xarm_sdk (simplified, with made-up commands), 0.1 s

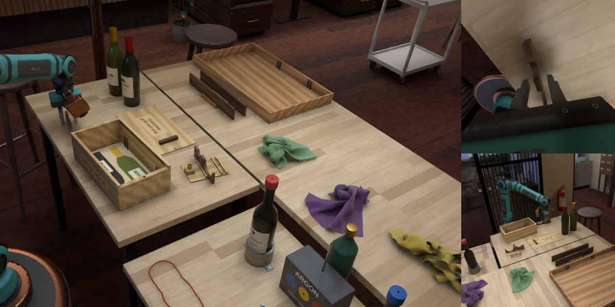R 567 211 46, -6 -11 -99, 91 -42 0, 36. Base. Camera -231 -1166 1063, 64 48 -60, 64 -76 9
arm.set_servo_cartesian([566.7, 211.0, 45.9, -179.8, 7.1, 64.9])
arm.set_gripper_position(278)
base.move(0.0, 0.0, 0.0)

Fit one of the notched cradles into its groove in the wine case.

arm.set_servo_cartesian([566.6, 210.9, 40.5, -179.8, 7.1, 65.0])
